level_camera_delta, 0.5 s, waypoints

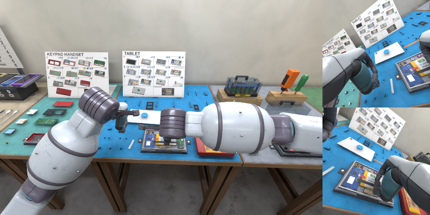R 28 522 451, -3 100 5, 18 -4 98, 0, tips 24 49 133, 28 65 135, 9 55 81. L -165 462 466, -1 100 5, 9 6 -99, 0, tips 24 -49 133, 28 -66 135, 9 -54 85. Base. Camera 556, 0 60 80, 100 0 0

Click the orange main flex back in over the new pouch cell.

R531491594500501500504t500492500i499511500m500500511 L511526494498523500532t499527506i496469505m500500508 B500500500
